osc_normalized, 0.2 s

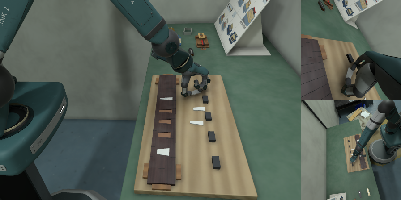R 549 259 15, 3 -6 -100, 85 53 0, 16, tips 17 25 107, 17 68 108, 6 44 66. Base. Camera 484 -407 470, -11 81 -58, 99 10 -5

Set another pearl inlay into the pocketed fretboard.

[-0.058, -0.136, 0.110, 0.023, 0.006, -0.074, 0.98, 0.000, 0.000, 0.000, 0.000, 0.000, 0.000, 0.000, 0.000, -0.009, 0.000, 0.000, 0.000]
